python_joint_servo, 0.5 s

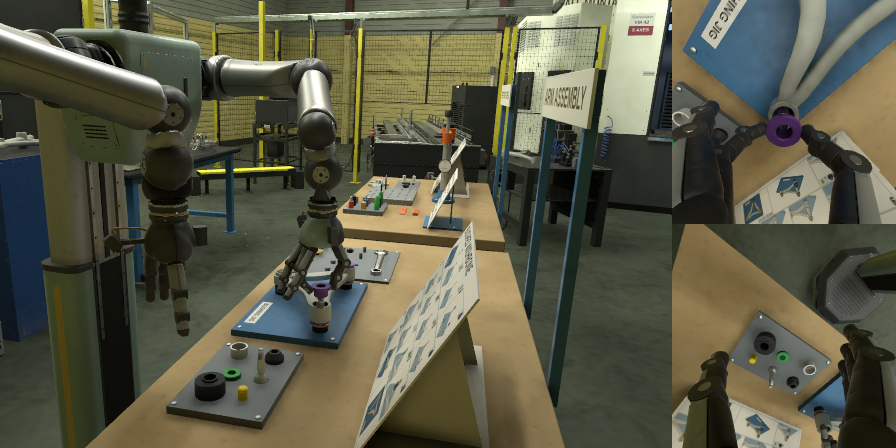R joints 117 74 -133 127 -72 -4 5, 374 -371 149, -1 0 -100, -71 71 1, 126, tips 0 -75 145, 23 74 147, 0 74 147, -23 74 147. L joints 93 -8 -114 70 -68 11 33, 531 -80 109, 0 1 -100, 71 70 1, 36, tips 0 27 145, 23 -79 145, 0 -26 146, -23 -84 143. Torso joints 857. Base. Camera 857 -1073 499, -28 93 -24, 96 29 3
right.servo_j([2.041, 1.286, -2.316, 2.224, -1.263, -0.068, 0.094])
right.gripper.move(0.126)
right.move_thumb(0.000, -0.075, 0.145)
right.move_index(0.023, 0.074, 0.147)
right.move_middle(0.000, 0.074, 0.147)
right.move_ring(-0.023, 0.074, 0.147)
left.servo_j([1.625, -0.132, -1.997, 1.219, -1.182, 0.189, 0.583])
left.gripper.move(0.036)
left.move_thumb(0.000, 0.027, 0.145)
left.move_index(0.023, -0.079, 0.145)
left.move_middle(0.000, -0.026, 0.146)
left.move_ring(-0.023, -0.084, 0.143)
torso.move(0.857)
base.move(0.000, 0.000, 0.000)

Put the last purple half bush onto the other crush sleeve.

left.servo_j([1.614, -0.137, -2.007, 1.209, -1.171, 0.186, 0.580])
left.gripper.move(0.021)
left.move_thumb(0.000, 0.018, 0.143)
left.move_index(0.023, -0.078, 0.145)
left.move_middle(0.000, -0.012, 0.142)
left.move_ring(-0.023, -0.089, 0.140)
